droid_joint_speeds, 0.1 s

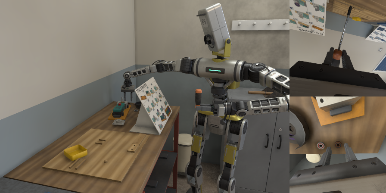R joints 106 114 -119 55 -87 75 -92, 87 -746 37, 0 0 -100, 57 -82 0, 42. L joints 60 63 -90 128 -85 -14 149, 409 46 215, 50 -87 0, 87 50 0, 26. Torso joints 466. Base. Camera 1433 539 584, -74 -61 -27, -63 77 -1

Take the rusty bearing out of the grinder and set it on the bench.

[-0.23, 0.17, 0.48, 0.33, -0.12, 0.25, 1.00, 0.62, 0.01, -0.01, 0.00, -0.01, 0.03, 0.01, -0.02, 1.00, -0.001, 0.000, 0.000, 0.00]
